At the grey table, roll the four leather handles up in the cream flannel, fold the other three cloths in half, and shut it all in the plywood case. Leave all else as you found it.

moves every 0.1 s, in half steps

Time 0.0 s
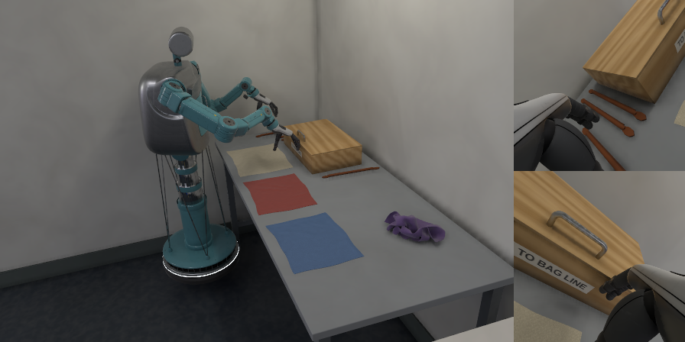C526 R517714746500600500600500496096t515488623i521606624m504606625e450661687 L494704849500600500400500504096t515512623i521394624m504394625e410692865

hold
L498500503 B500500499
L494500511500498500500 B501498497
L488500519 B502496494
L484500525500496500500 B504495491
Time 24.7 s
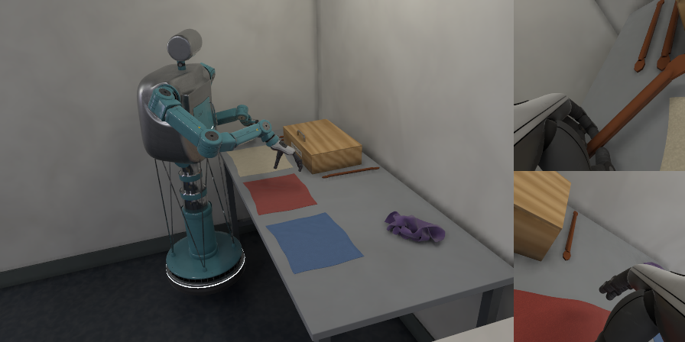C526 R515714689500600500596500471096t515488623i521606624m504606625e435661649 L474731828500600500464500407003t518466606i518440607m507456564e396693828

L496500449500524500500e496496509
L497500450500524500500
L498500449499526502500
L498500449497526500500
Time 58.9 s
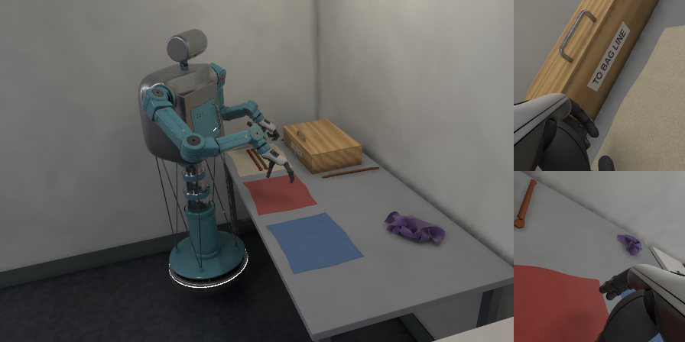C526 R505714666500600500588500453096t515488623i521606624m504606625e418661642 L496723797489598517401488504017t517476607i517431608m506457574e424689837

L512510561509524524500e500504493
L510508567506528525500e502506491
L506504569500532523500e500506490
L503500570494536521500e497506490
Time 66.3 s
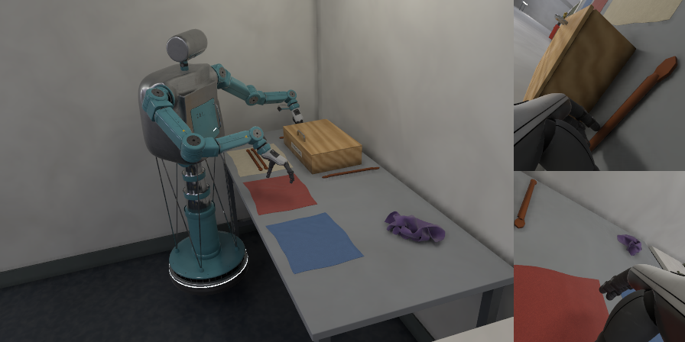C526 R505714666500600500588500453096t515488623i521606624m504606625e418661642 L546735854520598505474500597051t515498624i515408626m506457574e474669843

L502500497t500497498i500504497
L506500492t500492492i500510488
L507500488t501487483i501512483
L508500486i501510486
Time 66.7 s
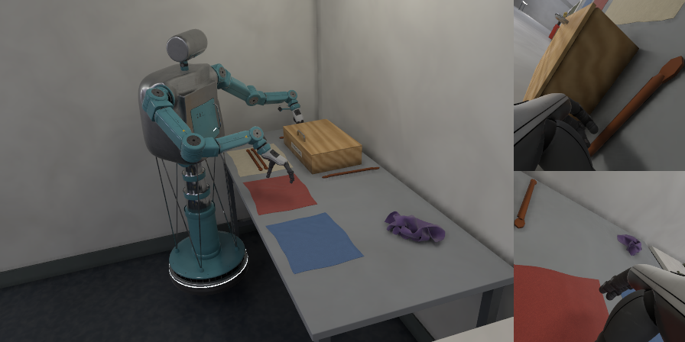C526 R505714666500600500588500453096t515488623i521606624m504606625e418661642 L547735852520598506474500597033t517487613i516421612m506457574e475670842

L509500484t500490489i501510492
L509500484t500493497i500502499
L508500483t499497499i500502499m500500499
L506500485t500499500i500502500m500499500
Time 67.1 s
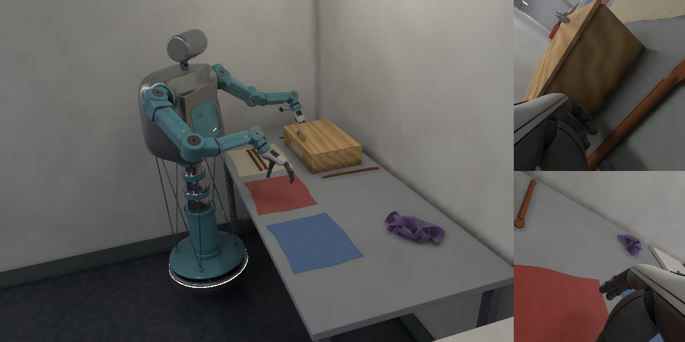C526 R505714666500600500588500453096t515488623i521606624m504606625e418661642 L549735849520598506474500597024t516480607i516426608m506457574e475670841

L506500489t501498499i501505499m500500501
L505500494t501497500m500500501
hold
L501500498t500498500i500501500
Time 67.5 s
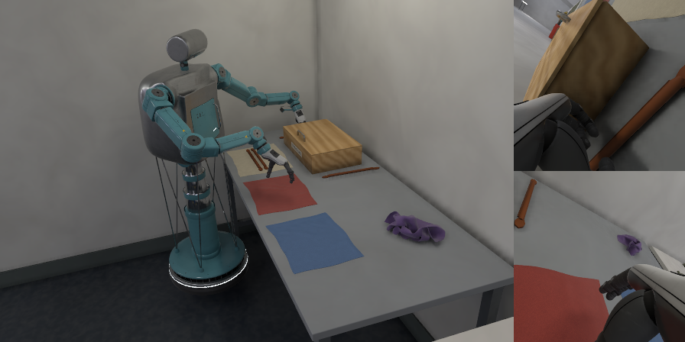C526 R505714666500600500588500453096t515488623i521606624m504606625e418661642 L549735848520598506474500597019t517477607i517430607m506457575e476671840

Lt500500499i500501500m500500499
Lt500498499i500504499m500500497
Lt500501500i500500501m500500499
L500504500499504502500t500498500i500502500
L502508501499510504500t500499500i500498500m500500502
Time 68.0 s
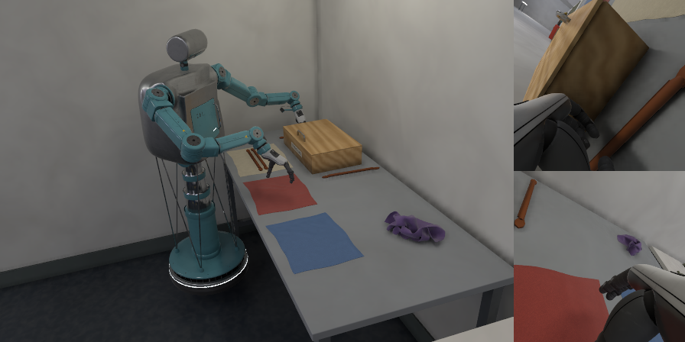C526 R505714666500600500588500453096t515488623i521606624m504606625e418661642 L549735848520598505475500597017t517476606i517432608m506457573e477670840

L505512504499512504500t500499500i500499500
L503514502500510503500
L497510500e542456491
hold
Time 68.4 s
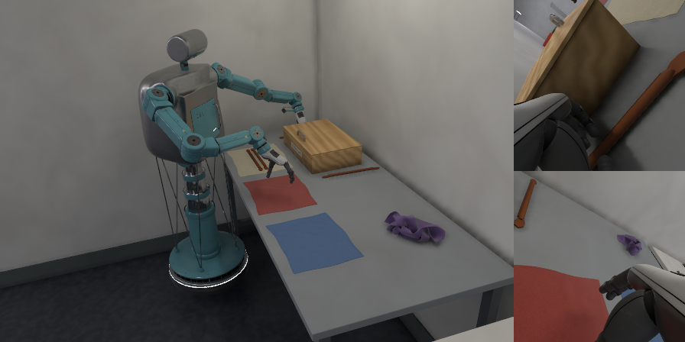C526 R505714666500600500588500453096t515488623i521606624m504606625e418661642 L550738848518598504482500598017t517475606i517431608m506457574e487659837

hold
hold
hold
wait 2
L500498500e498508503
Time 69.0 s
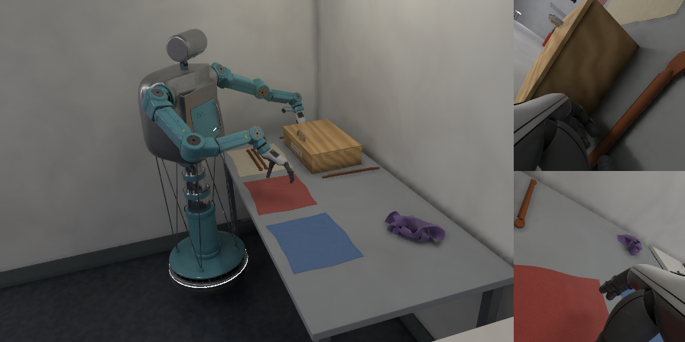C526 R505714666500600500588500453096t515488623i521606624m504606625e418661642 L549738848518598504482500598017t517475606i517431608m506457574e487659837

Le496510502
hold
L501500498
hold
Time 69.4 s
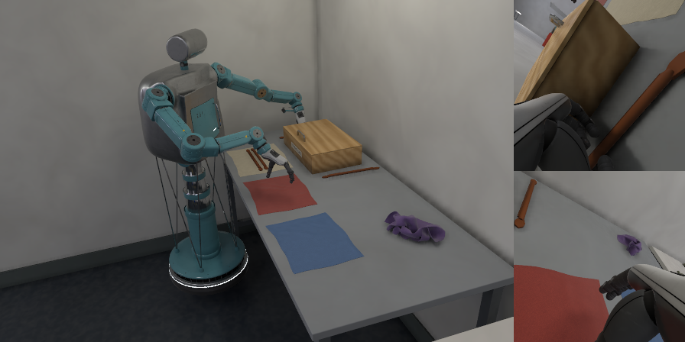C526 R505714666500600500588500453096t515488623i521606624m504606625e418660642 L550737848518598504481500598017t517475606i517431608m506457574e486660837

hold
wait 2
L500502500
hold
hold
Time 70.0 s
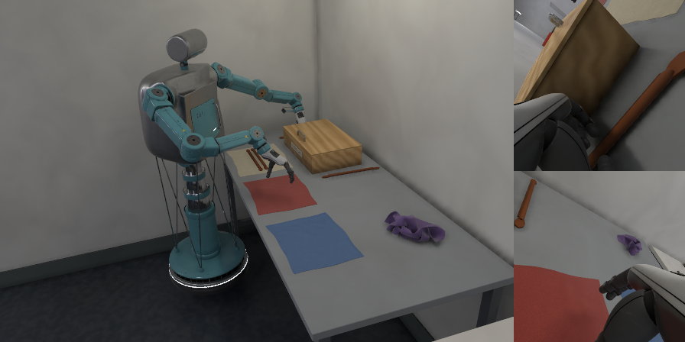C526 R505714666500600500588500453096t515488623i521606624m504606625e418660642 L550738848518598504481500598017t517475606i517431608m506457574e487660837

hold
Lt501495500i501505500
hold
Li500505500
Li500505500
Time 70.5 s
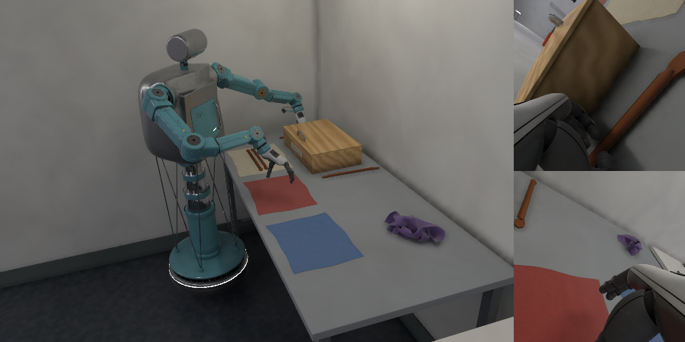C526 R505714666500600500588500453096t515488623i521606624m504606625e418660642 L550738848518598504481500598010t518471606i518436608m506457574e487660837

Lt500499500i500505500
Lt500499500i501505500
Lt500497500i501505500
Lt500496500i501505500
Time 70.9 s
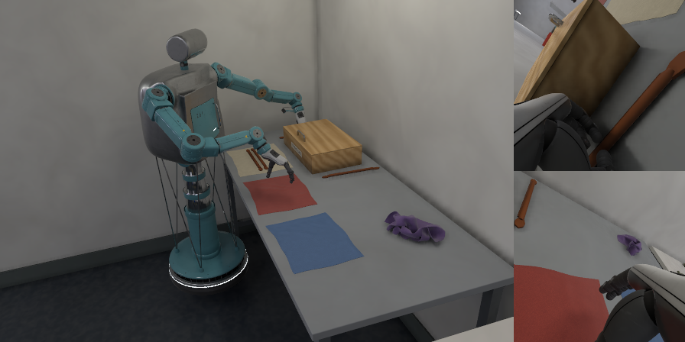C526 R505714666500600500588500453096t515488623i521606624m504606625e418660642 L550738848518598504481500598005t518468606i519442608m506457574e487660837

Lt500496500i500505500
Lt500496500i500505500
Lt500497500i500505500
Lt500501499i500501499
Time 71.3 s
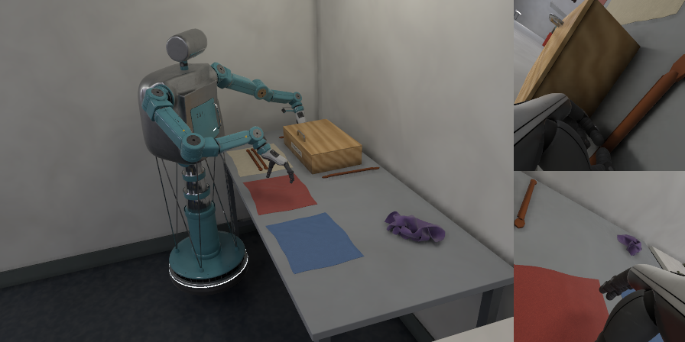C526 R505714666500600500588500453096t515488623i521606624m504606625e418660642 L550737848518598504481500598000t518466607i519445609m506457574e487660837

Lt501498498i501503497m500500498
Li501503497m500500497
Lt501496498i501504498m500500497
Lt500497499m500500497
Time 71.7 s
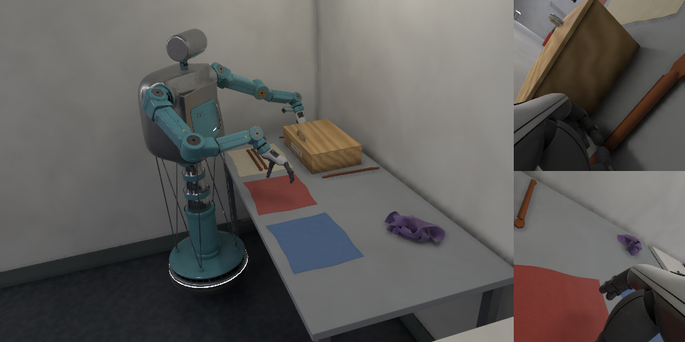C526 R505714666500600500588500453096t515488623i521606624m504606625e418660642 L550737848518598504481500598000t518465606i519446607m506457571e487660837

Li500503499m500500497
Lm500500497
Lm500500497
hold
Lt500497499i500503499m500500497
hold
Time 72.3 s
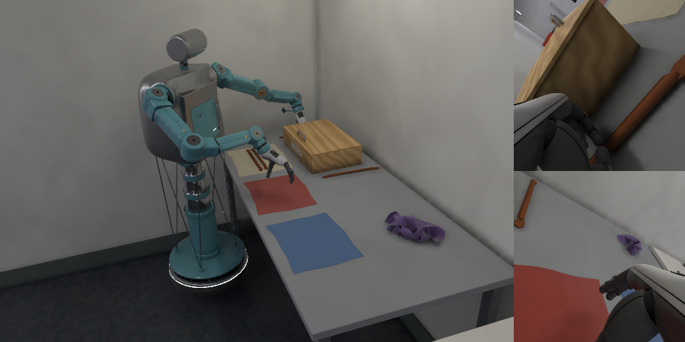C526 R505714666500600500588500453096t515488623i521606624m504606625e418660642 L550737848518598504481500598000t518465605i519447607m506456567e487660837

hold
L502496501m500499499e494510501
L500488500e481530506
L497480500t500498500i500502500m500499499e472534507
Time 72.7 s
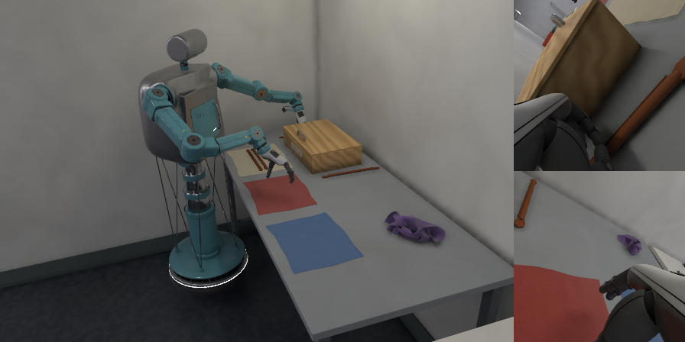C526 R505715666500600500588500453096t515488623i521606624m504606625e418661642 L550736848518598504481500598000t518462605i519449606m506456565e485662837

L496480502e477524508
L498484503
L499492502t500498500i500503499
hold
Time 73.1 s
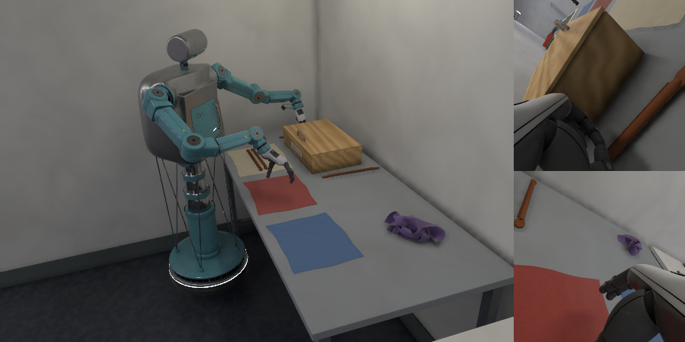C526 R505714666500600500588500453096t515488623i521606624m504606625e418661642 L549733848518598504481499598000t518462605i519450607m506455564e481666839

Lt500497499
R500502500 Lt500498500i500501500m500500501
R500508500e494532511 L500498500m500501502e494512501
R500518500e489562522 Lm500501503e489528504
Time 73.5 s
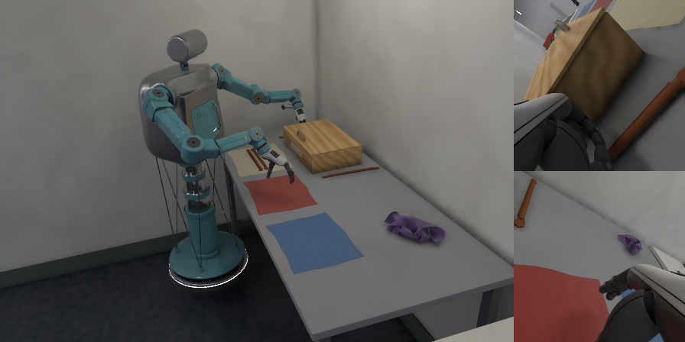C526 R505716666500600500588500453096t515488623i521606624m504606625e418663643 L549733848518598504481500598000t517462606i519450608m506456565e481667839

R500528500e489576524 Le486540505
R502532501e492576524 Lm500500502e488544506
R500536500e492576524 Le490544507
R500534500e494574525 Le492542507
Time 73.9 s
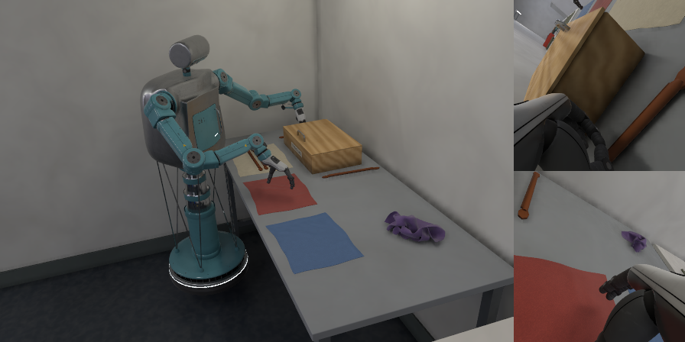C526 R505723666500600500588500453096t515488623i521606624m504606625e416679648 L549733848518598504481499598000t517461606i519450608m506456567e478676840

R500530500e495568526 L500500500e495536506
R500524500e497558528 Le496528505
R500514500e497544528 L500502500
Re497530528
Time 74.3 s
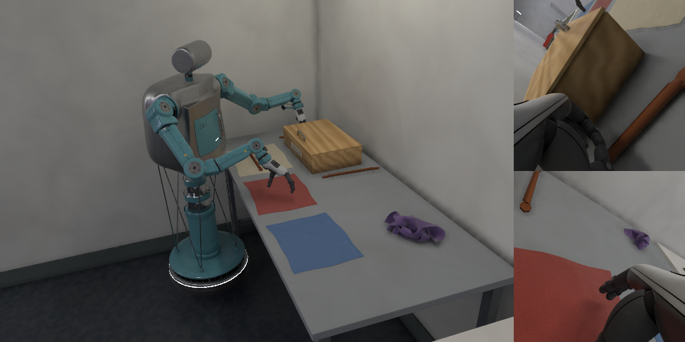C526 R505727666500600500588500453096t515488623i521606624m504606625e415692654 L549733848518598504481500598000t517461606i519450608m506456568e477682841

hold
hold
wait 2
L500500500t500500499i500499499m500500501
Lt500506501i499491500m500500502
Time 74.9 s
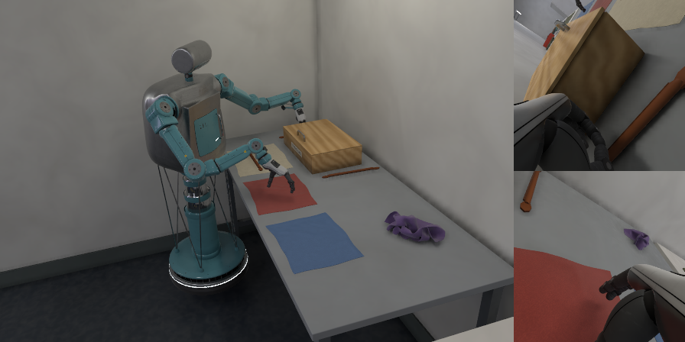C526 R505727666500600500588500453096t515488623i521606624m504606625e414693656 L549733848518598504481500598000t517462606i519449608m507456568e477682841

Lt500512500i498484500m500502504
Lt500513502i498483501m500501504
Lm500501503
Lt499504500i499495500m500499503
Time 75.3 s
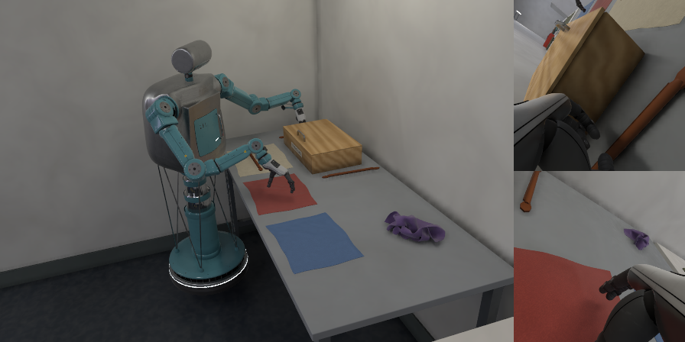C526 R505727666500600500588500453096t515488623i521606624m504606625e414693656 L549733848518598504481500598014t517474607i517432608m507458572e477682841

Lt500502499
hold
hold
hold
L502506501500502503500
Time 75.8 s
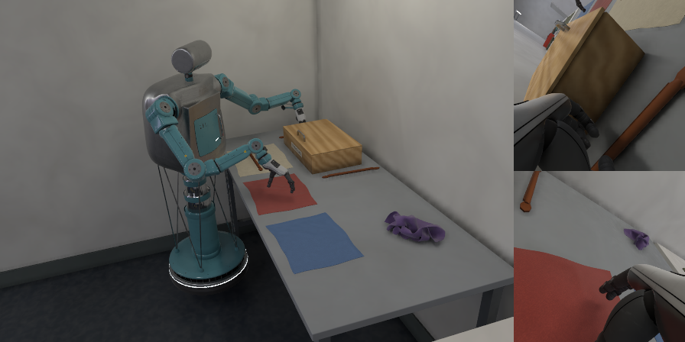C526 R505727666500600500588500453096t515488623i521606624m504606625e414693656 L549733848518598504482500598017t517476606i517431608m507457574e477682841

L502512501499502504500
L502516501498502506500
L502520501498502509500
L502522501500502507500
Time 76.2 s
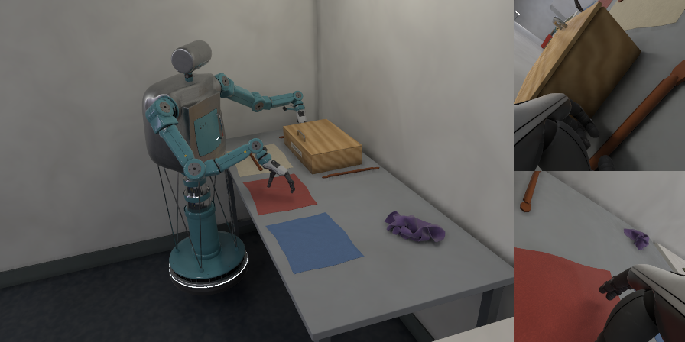C526 R505727666500600500588500453096t515488623i521606624m504606625e414693656 L549737848513599502483500599017t517476606i517431608m507457574e481679840

L500520500
L499516502
L499512502
hold
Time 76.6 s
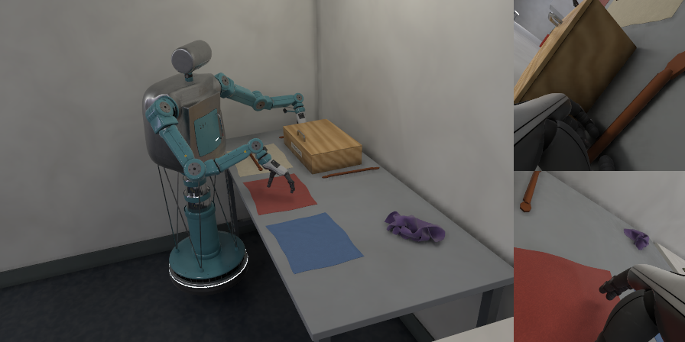C526 R505727666500600500588500453096t515488623i521606624m504606625e414693656 L549740849512599502483500599017t517476606i517431608m507457574e483677839

hold
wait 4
Lt500495500i500505500
hold
Li500505500
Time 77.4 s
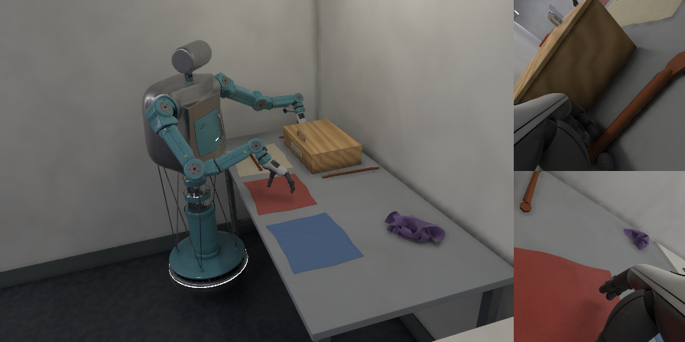C526 R505727666500600500588500453096t515488623i521606624m504606625e414693656 L549740849512599503483499599011t517472606i517435608m507457574e483677839

Li500505500
Lt500499500i500505500
Lt500498500i500505500
Lt500497500i500505500
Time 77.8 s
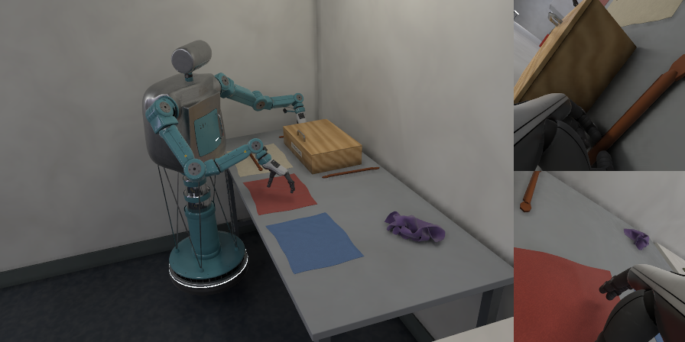C526 R505727666500600500588500453096t515488623i521606624m504606625e414693656 L549740849512599503483499599006t517470606i518440608m507457574e483677839

Lt500496500i500505500
L502502501t500500499i500501500
Lt501499498i501502498m500500498
L500502500t501498498m500500497
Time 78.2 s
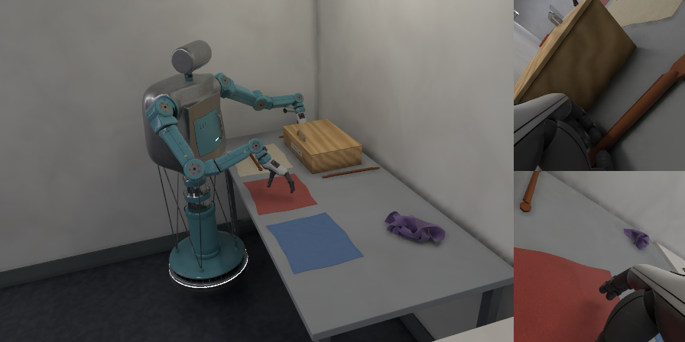C526 R505727666500600500588500453096t515488623i521606624m504606625e414693656 L549740849512599503483499599005t518469606i519442607m507457573e484677839

Lt501496499i501503499m500500497
Lt500497499i500503499m500500497
L500502500m500500497
Lm500500497
Lm500500497
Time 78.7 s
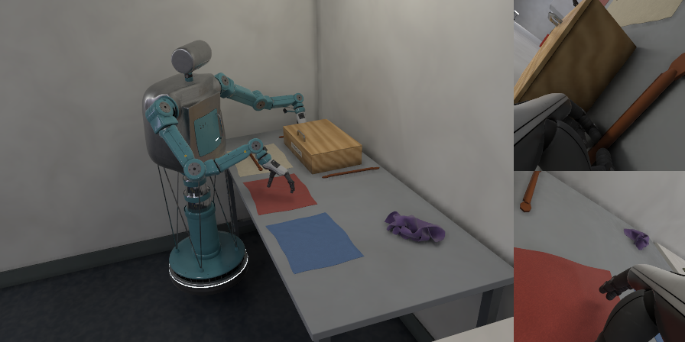C526 R505727666500600500588500453096t515488623i521606624m504606625e414693656 L549740849512599502483500599003t518467606i518441607m507457568e484677839

hold
Lm500500497
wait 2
L503490500m500499499
L500480500
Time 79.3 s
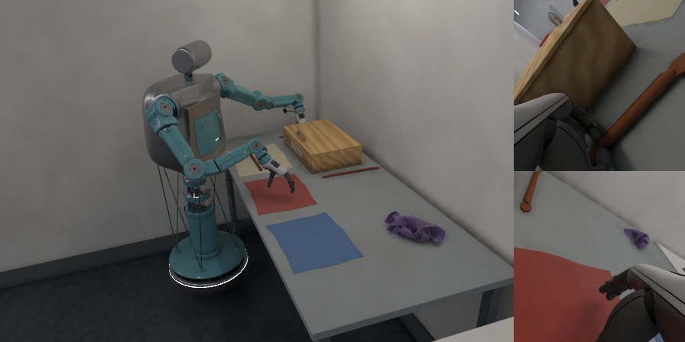C526 R505727666500600500588500453096t515488623i521606624m504606625e414693656 L549739849512599503484499599004t518467606i518441608m507457565e484677839

L496474505
L492474507
L490474510
L489476512
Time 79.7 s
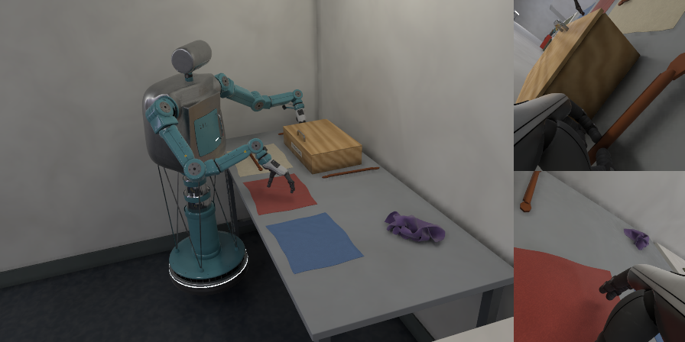C526 R505727666500600500588500453096t515488623i521606624m504606625e414693656 L548734850512599503483499599004t518467606i518441608m507456564e481678841

L490478513
L490478513
L489480512
L489478512
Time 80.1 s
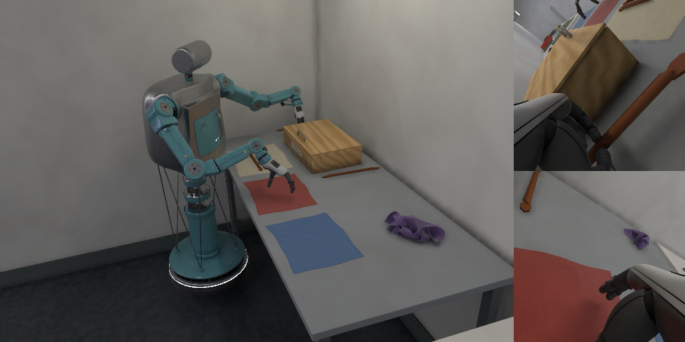C526 R505727666500600500588500453096t515488623i521606624m504606625e414693656 L546729853512599503483499599004t518467606i518441608m507456564e478678844

L489478512499502502500
L490480513
L494488508
hold
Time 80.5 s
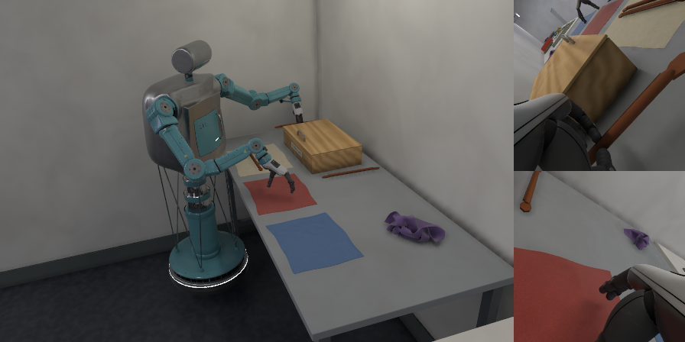C526 R505727666500600500588500453096t515488623i521606624m504606625e414693656 L544725855512599502484500599004t518467606i518441608m507456564e477677846

hold
L500500500
hold
L500500500
L498504496500498500500
L497508490500496500500
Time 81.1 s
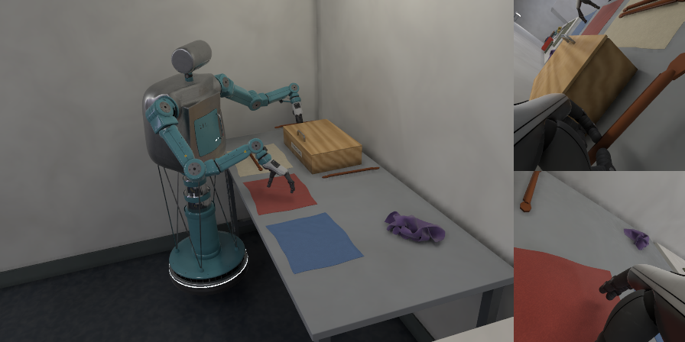C526 R505727666500600500588500453096t515488623i521606624m504606625e414693656 L544726854511599502483500599004t518467606i518441608m507456564e477678845

L494512485500492500500
L489516482500490500500
L482522477500488500500
L478522473500484500500
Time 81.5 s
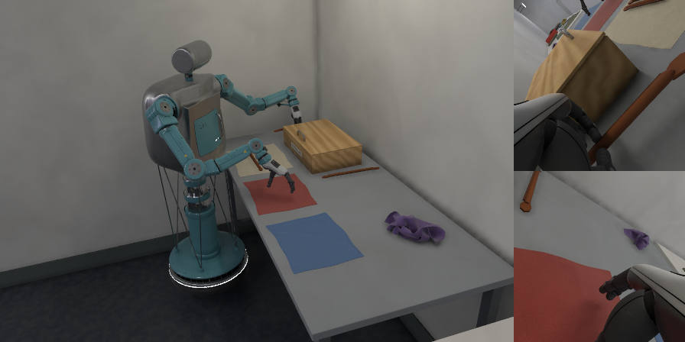C526 R505727666500600500588500453096t515488623i521606624m504606625e414693656 L541729850511599503475500597004t518467606i518441608m507456564e471684844

L472522471500480500500e443544492
L464520471498478499500e432544494
L454516471498476499500e424544491
L446510472500472500500e417540488
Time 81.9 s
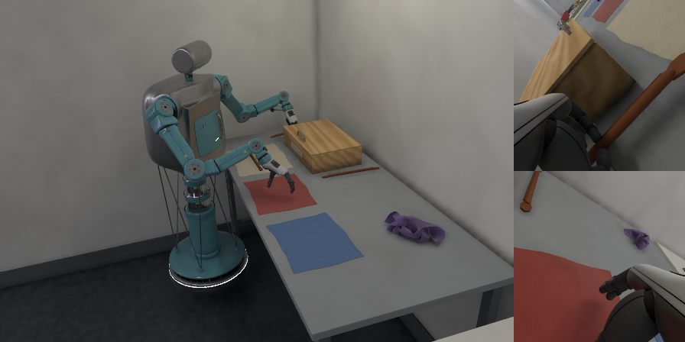C526 R505727666500600500588500453096t515488623i521606624m504606625e414693656 L533733844511599505459500591004t518467606i518441608m507456564e458694842

L439504474500470500500e412534487
L435496476500470500500e411526488
L434490478498470499500e410518490
L433482480498470499500t499499499i501504498e410510493
